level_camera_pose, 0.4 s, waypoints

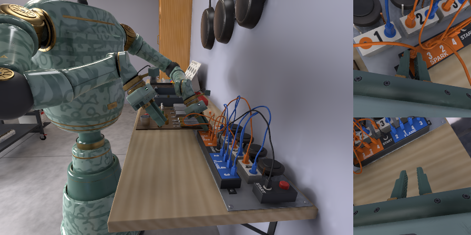R -43 222 577, 60 79 -9, -16 1 -99, 21. L 143 338 798, 51 78 -36, -56 -1 -83, 12. Base. Camera 1214, 1 34 94, 100 -3 0
R489556394560579491484501401021 L536584450551578464444499417012 B500500500

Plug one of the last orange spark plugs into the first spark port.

R489556394560579491484501401020 L536584450552578465444500417027
